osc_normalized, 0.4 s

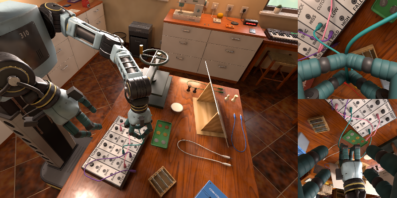R 439 -131 1147, 32 30 -90, -68 73 0, 48, tips 19 -32 131, 19 32 131, -19 32 131, -19 -33 131. L 558 -25 977, 8 -13 -99, 86 51 0, 0, tips 19 3 110, 19 -7 110, -19 -7 129, -19 7 129. Base. Camera 658 -338 1520, -16 67 -72, 96 28 5

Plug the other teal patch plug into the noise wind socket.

[0.000, 0.000, 0.000, 0.000, 0.000, 0.000, 0.13, 0.000, 0.000, 0.000, 0.000, 0.000, 0.000, 0.000, 0.000, 0.000, 0.000, 0.000, 0.000, 0.000, 0.000, 0.000, 0.000, 0.000, 0.000, -0.71, 0.000, 0.426, 0.222, 0.000, -0.478, 0.267, 0.000, -0.341, 0.037, 0.000, 0.352, 0.035, 0.000, 0.000, 0.000]
